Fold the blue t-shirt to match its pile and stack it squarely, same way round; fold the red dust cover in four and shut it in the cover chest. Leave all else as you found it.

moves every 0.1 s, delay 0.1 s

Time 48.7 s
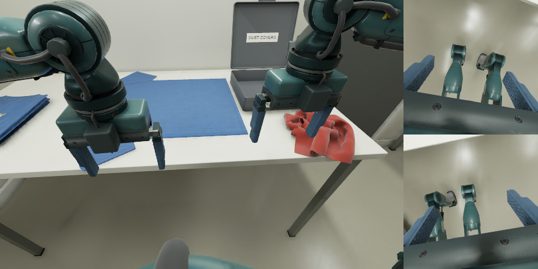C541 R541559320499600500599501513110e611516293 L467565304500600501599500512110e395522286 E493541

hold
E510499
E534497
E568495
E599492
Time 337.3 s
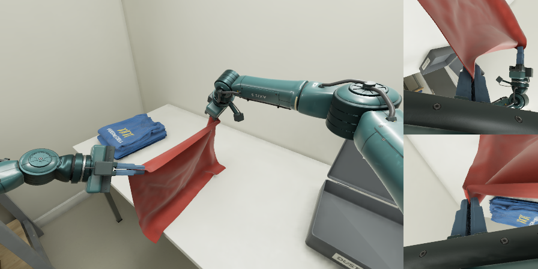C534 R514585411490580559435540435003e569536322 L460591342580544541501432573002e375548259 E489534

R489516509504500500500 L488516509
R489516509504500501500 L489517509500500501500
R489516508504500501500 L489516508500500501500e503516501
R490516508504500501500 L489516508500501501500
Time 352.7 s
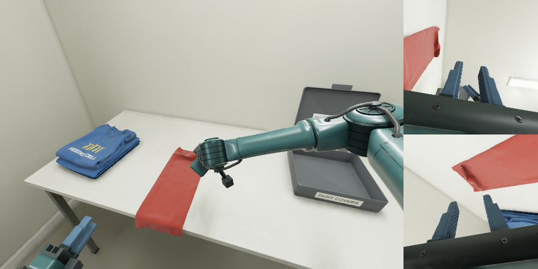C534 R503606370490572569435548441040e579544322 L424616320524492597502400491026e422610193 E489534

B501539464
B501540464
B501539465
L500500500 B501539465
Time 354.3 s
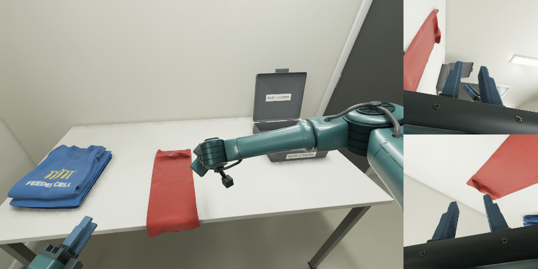C534 R503606370490572569435548441040e579544321 L424617320524492597502400491026e422609193 E489534

B501521481
B500519483
B500516486
B500513488
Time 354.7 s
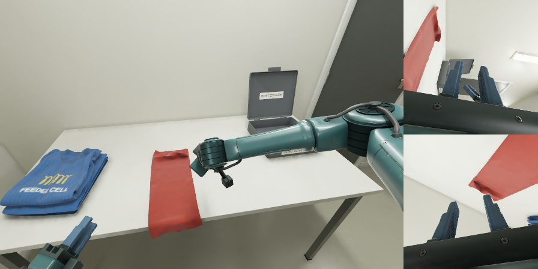C534 R503606370490572569435548441040e579543321 L424617320524492597502400491026e421609193 E489534

B500511490
B500509492
B500506494
B500503497
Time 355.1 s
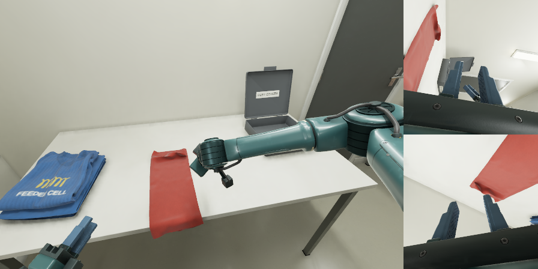C534 R503606370490572569435548441040e579544320 L424617320524492597502400491026e420609193 E489534

hold
hold
hold
hold
Re496489501 Le500500500
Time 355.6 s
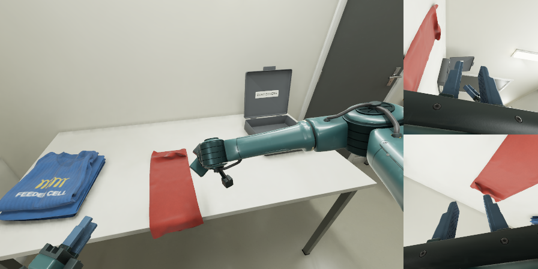C534 R503606370490572569435548441040e578544320 L424616320524492597502400491026e420609193 E489534

Re492480502
R499500500e489478502
Re490477501
R497500497499500501505e492481500 L500501499499500503519
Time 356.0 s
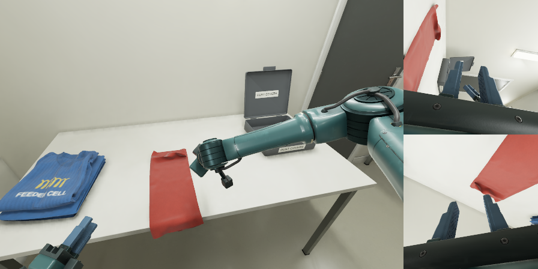C534 R503607370491572569435548441040e576537321 L424617320524492597502400491026e420609193 E489534

R492499491497500504500e495490500 L500503498499499507500
R488499487495500506500e501499500 L499505497498498512500
R488499488494498509500e506504499 L499505496497498516500
R490501490493496511500e513504497 L499505496497498518500
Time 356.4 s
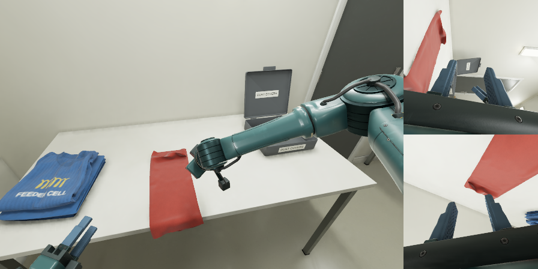C534 R498606366483575564431538438045e574533321 L424618319522499597519402495045e417607191 E489534

R491500491492495511500 L499505496497497518500
R492499491492494511500 L499504496497497519500
R492500491492494512500 L500504497498498519500
R492500491492494512500 L499505497498499519500
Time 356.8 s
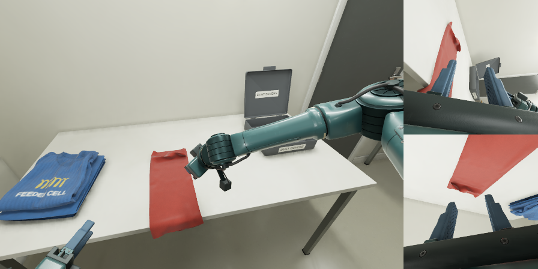C534 R494606361465577553432518429045e582534319 L423620318517509598546411500045e410603189 E489534

R492500492492495512500 L499505497498499518500
R491500492492495513500 L499504497498498519500
R491500491492495513500 L500504497499498519500e478486505
R492500491492496513500 L500504497499499519500e483489505
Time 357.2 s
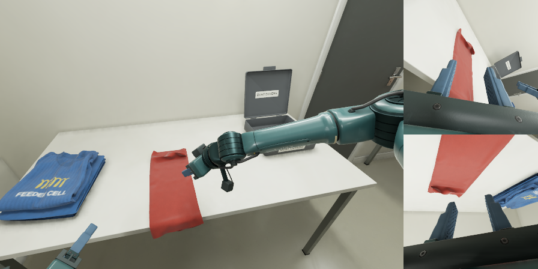C534 R491606358449575542436499423045e586537317 L423622317512515598567426503045e401598190 E489534

R492500490492497513500 L500504497499499519500e484490506
R492501490492497513500 L500503497500499519500e485491507
R491501490492497513500 L500503497500499519500
R491501489492498513500 L500503498500500519500
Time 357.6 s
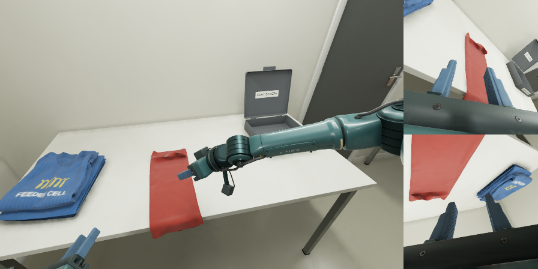C534 R487606354432567530442477422045e590539316 L423623315505518598585448505045e395594193 E489534

R491501488492498513500e497494501 L500503498500500519500
R490502488492498514500e482474507 L501502498501499519500
R491501490492498514500e474467508 L501502498501500519500
R493501491492498513500e480484506 L501502498501500518500
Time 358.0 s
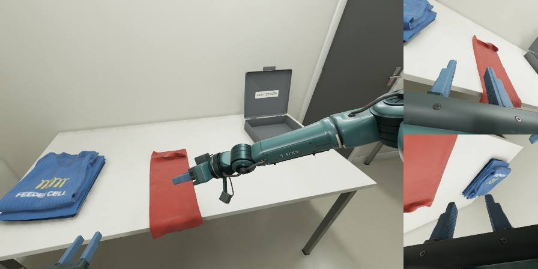C534 R483606349418553520453455425045e584532318 L424624314498518598598479506045e392593196 E489534

R494501490493497513500e494505503 L501501498501500519500
R495502490494497514500e503518501 L502501498502500519500
R495502492495497515500e506527500 L502501498502500519500
R494501492496498515500e507530499 L502501499502500519500
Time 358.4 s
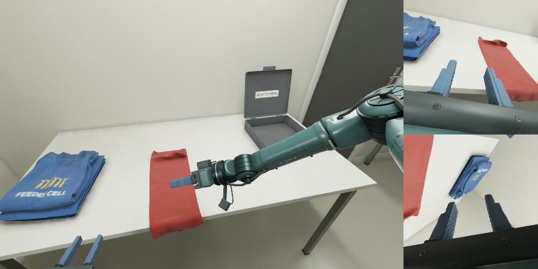C534 R481607346408538513465441427045e583535318 L424625313493515599600504506045e393594196 E489534

R494501492496499515500e509533496 L502501499502501519500
R495502492496500515500e507537495 L502500499503501518500
R496502493496501515500e505534494 L502499499503501518500
R496502493497502516500 L502500499503501519500
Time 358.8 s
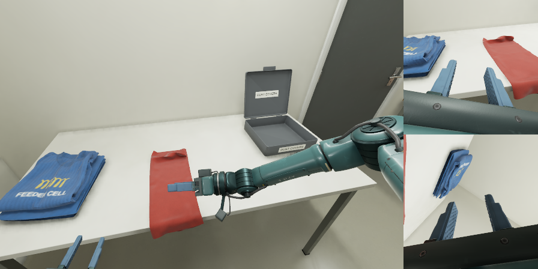C534 R478608342402517510481430431045e586549317 L425625313491509599595532506045e394596197 E489534

R495501492497502516500 L503500499504501519500
R495503492497503515500 L503499499504501518500
R496503492497504514500 L503498500504501518500
R496503492496506514500 L503498500505501518500
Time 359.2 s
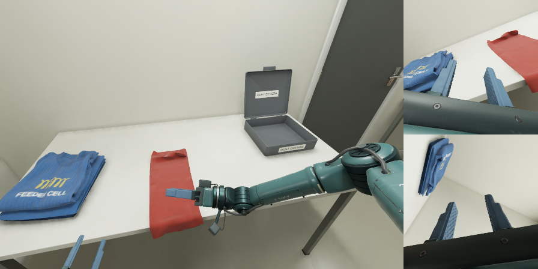C534 R476609339401495513496424435045e586563315 L426625312490501600582557507045e395597197 E489534

R495502491495506514500 L503499499505501518500
R496503491495507514500 L503499499505502518500
R496504491495508513500 L503498500505502518500
R496505490494508512500 L503497501506502518500
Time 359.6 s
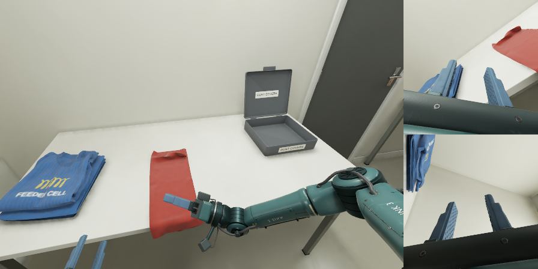C534 R475611335406476523506420440045e583575310 L427624312493491599563577511045e396598198 E489534

R497505490494508512500 L504497500506502518500
R497505490494508512500 L504498500506502518500
R497505490494509511500 L504497500507503518500
R496505490494511510500 L504496501507503518500
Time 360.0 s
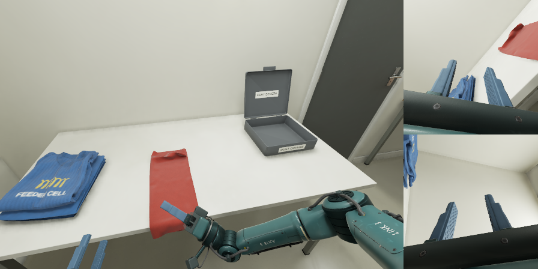C534 R473613330415462537514417446045e579587305 L429623312500481598540590518045e396599200 E489534

R497505491494512509500 L504497500507503517500
R498505491494512507500 L504497500508503517500
R498504491494513505500 L504496501509503517500
R498504492494513504500e489517485 L504496501508503516500
